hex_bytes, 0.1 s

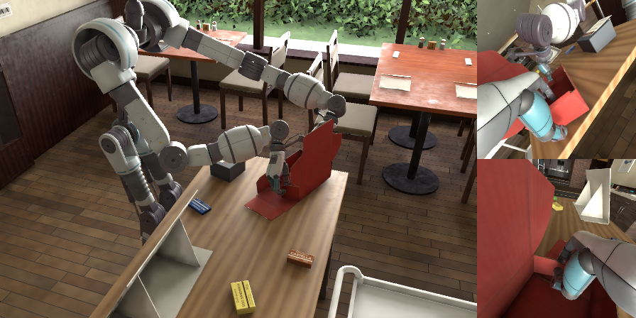R 174 1080 1410, 31 93 -21, -56 0 -83, 0, tips 26 50 132, 28 69 134, 9 56 79. L 324 1048 1611, -4 96 -27, 67 22 71, 43, tips 22 -18 153, 22 -108 154, 9 -54 93. Base. Camera 1111, -1 54 84, 100 1 0

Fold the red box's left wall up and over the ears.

800800800800800800FF18008008008008008008008008007FA7F080488E8027EBB158007F08018018357FD800800800800800800
